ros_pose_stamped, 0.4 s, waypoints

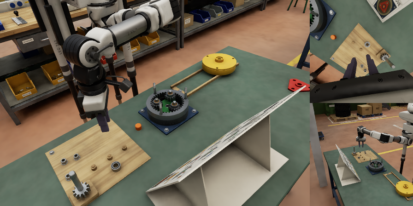R 686 -290 174, 0 0 -100, 82 -57 0, 29. Base. Camera 1132 -438 591, -62 46 -63, 64 76 -8
pose: {position: {x: 0.6855, y: -0.2901, z: 0.1742}, orientation: {x: -0.885, y: -0.466, z: 0.002, w: 0.000}}
gripper: {position: 0.0294}
base: {forward: 0.0000, left: 0.0000, turn_left: 0.000}

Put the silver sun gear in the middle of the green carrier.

pose: {position: {x: 0.7250, y: -0.4209, z: 0.1750}, orientation: {x: -0.887, y: -0.462, z: -0.008, w: 0.003}}
base: {forward: -0.0001, left: 0.0001, turn_left: 0.000}
